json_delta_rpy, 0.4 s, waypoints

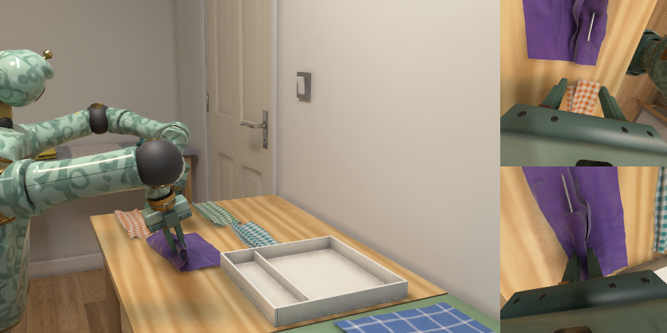R 521 -61 40, 29 11 -95, 96 0 29, 14. L 522 132 85, -29 -10 -95, -96 0 29, 60. Base. Camera 189 -1307 521, 39 90 -21, 92 -40 -1

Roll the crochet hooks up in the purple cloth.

{"right": {"position": {"x": 6.3, "y": -0.6, "z": -2.2}, "rotation": {"roll": 0.4, "pitch": 9.8, "yaw": 0.0}, "grip": 0.10}, "left": {"position": {"x": -3.2, "y": 5.0, "z": 1.6}, "rotation": {"roll": 0.0, "pitch": -11.0, "yaw": 0.0}}}
